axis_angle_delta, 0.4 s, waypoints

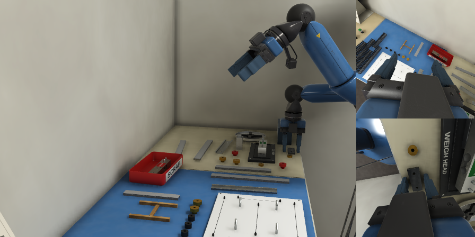R 359 -144 13, 0 0 -100, 99 10 0, 43. L 480 409 371, 68 33 -66, 44 -90 0, 94. Base. Camera 266 1574 497, 31 -93 -21, -95 -32 0

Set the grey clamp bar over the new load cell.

right position: 0.0 0.0 0.0; rotation: 0.23 -0.97 -0.05 0.1; gripper: 0.3
left position: 0.0 0.0 0.0
base: 0.0 0.0 0.0
